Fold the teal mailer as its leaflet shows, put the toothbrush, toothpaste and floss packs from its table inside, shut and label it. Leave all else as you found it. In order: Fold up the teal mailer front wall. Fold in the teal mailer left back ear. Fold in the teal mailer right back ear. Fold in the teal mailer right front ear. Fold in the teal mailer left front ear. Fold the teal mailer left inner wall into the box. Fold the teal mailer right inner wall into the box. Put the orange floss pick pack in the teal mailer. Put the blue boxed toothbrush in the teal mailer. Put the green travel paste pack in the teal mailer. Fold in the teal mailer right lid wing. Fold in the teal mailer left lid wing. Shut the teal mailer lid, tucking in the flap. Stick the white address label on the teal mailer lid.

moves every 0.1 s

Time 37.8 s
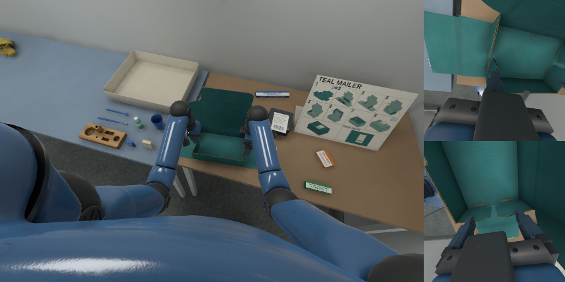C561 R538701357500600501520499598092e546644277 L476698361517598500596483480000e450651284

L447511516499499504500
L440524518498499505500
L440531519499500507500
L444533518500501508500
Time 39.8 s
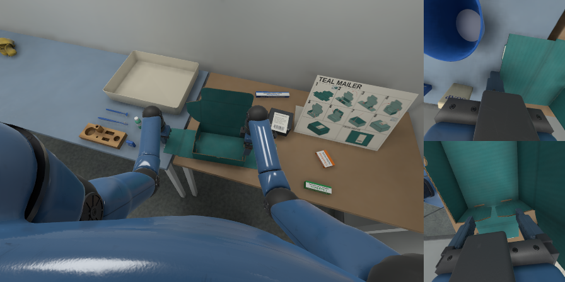C561 R539701357500600501520499598092e546644277 L435720373501600500598499481000e442648295

L506496500501500499500
L507491500
L509487500501500498500
L510486500502500496500
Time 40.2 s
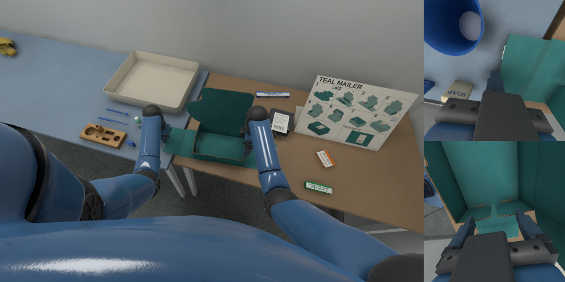C561 R539701357501600501520499598092e547644277 L436716373501600501598499481000e443648293

L510485499502501496500
L508486500501501496500
L498490501500500498500
L488498503500500500500
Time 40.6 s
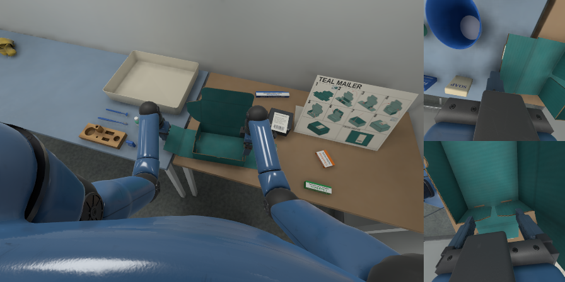C561 R538701357500600501520499598092e546644277 L436710373505600503598496481000e442649292

L489517504499500502500
L496533503498500502500
L505525501498500500500
L510506499499500498500
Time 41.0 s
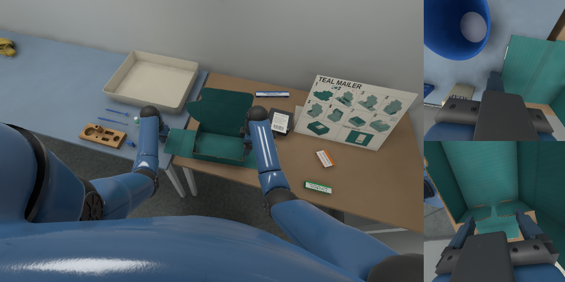C561 R538701357500600501520499598092e546644276 L434720373503600501598497481000e441648294

L510488499501500496500
L510477499502500493500
L515472498502501490500
L519470498502501488500
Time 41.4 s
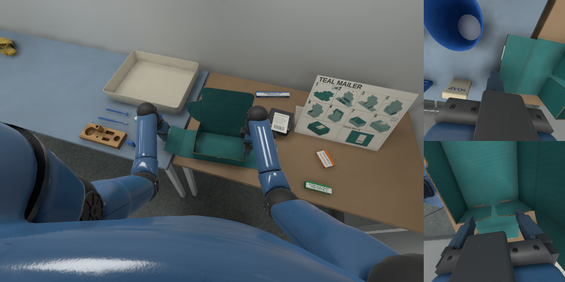C561 R539701357501600501520499598092e546644277 L438711373512599503597489480000e442649292

L523470500502501487500
L526470502502502486500
L528470503502502486500
L530472502501501487500
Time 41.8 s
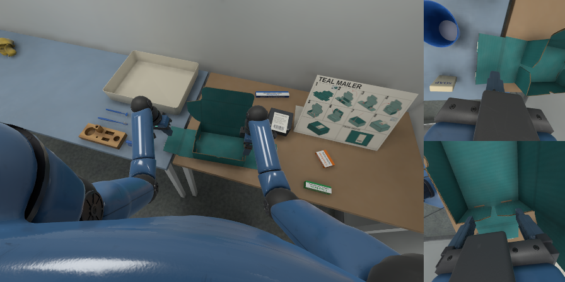C561 R538701357500600501520499598092e546644277 L448697372531595506593471478000e441649291

L532476501500501489500
L534481500499501491524
L535490502500501494500
L534499504501501498540
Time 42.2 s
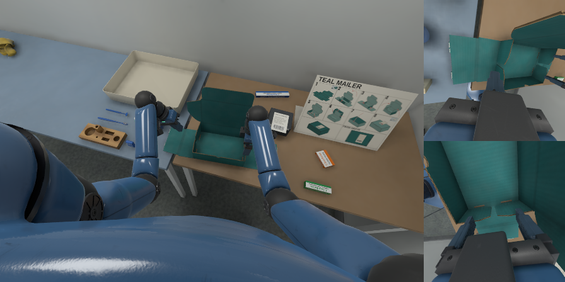C561 R538701357500600501520499598092e546644277 L463689372543590505588459476000e443649291

L530504503502500499540
L523507501502500499540
L518509500503500499540
L515512500504500500540
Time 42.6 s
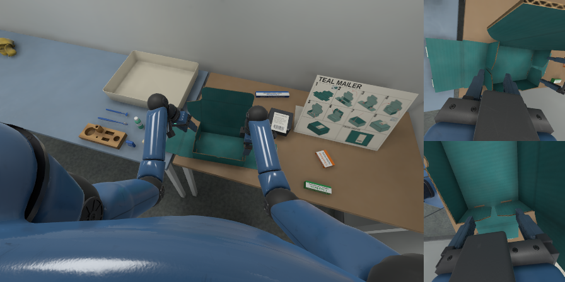C561 R538701357500600501520499598092e546644277 L473691372544589508588459475052e446650289

L512515500504500500540
L511517501504500499524
L512516500504500499500
L512514499503499500480
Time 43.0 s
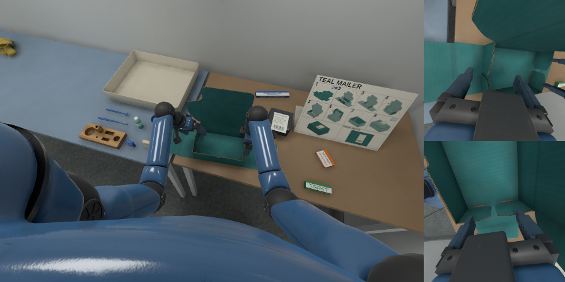C561 R538701357500600501520499598092e546644277 L479698371545588514587460472092e447651284

L512510499503499501500
L511506499502500501500
L507502500501500501500
hold
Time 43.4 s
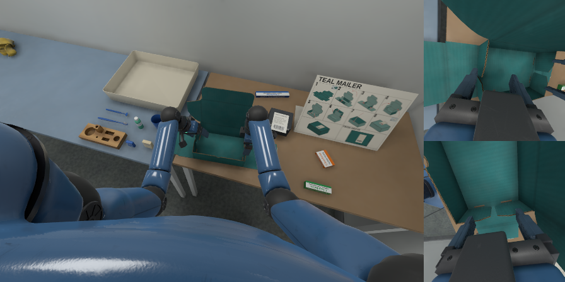C561 R538701357500600501520499598092e546644277 L483701371544588517588462471072e448652282

hold
hold
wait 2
L501484501
L497471501500500501460
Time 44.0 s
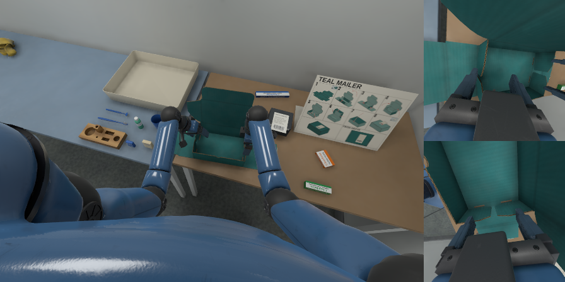C561 R538701357500600501520499598092e546644277 L483698370544588517588462471072e448652282

L479486503498499506460
L460509505495499510460
L451520505493499512460
L449523505493498513460
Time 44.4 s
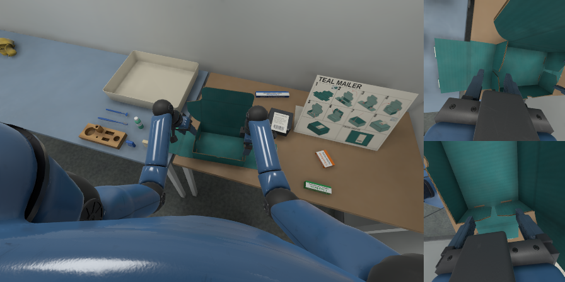C561 R538701357500600501520499598092e546644277 L468698372532594513593472475039e446651286

L449523505494498514461
L450524504494498514500
L452523503495498512500
L456521503495499511500
